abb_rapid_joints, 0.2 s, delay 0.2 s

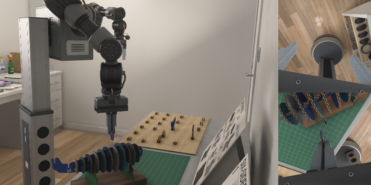R joints 73 136 -119 103 -47 3 -20, -61 -677 161, 0 0 -100, -97 26 0, 3. L joints 106 25 -99 107 -84 13 172, 500 168 333, 0 0 -100, 0 -100 0, 110. Torso joints 860. Base. Camera -604 -1583 515, 58 79 -20, 81 -59 3
T_ROB_R: MoveAbsJ [73.2,135.9,-119.4,103.0,-47.3,3.4,-19.8], vmax, fine, tool0;
T_ROB_R: g_MoveTo 2.9;
T_ROB_L: MoveAbsJ [105.6,24.5,-98.9,106.8,-83.7,12.9,171.9], vmax, fine, tool0;
T_ROB_L: g_MoveTo 110.0;
Set_torso [860.0];
Set_base [0.0,0.0,0.0];

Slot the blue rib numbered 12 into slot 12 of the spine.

T_ROB_R: MoveAbsJ [72.3,139.4,-125.2,88.0,-43.3,14.8,-40.3], vmax, fine, tool0;
T_ROB_R: g_MoveTo 0.0;
T_ROB_L: MoveAbsJ [105.5,24.5,-98.9,106.8,-83.6,12.8,171.9], vmax, fine, tool0;
Set_torso [860.9];
Set_base [0.0,-0.1,0.0];
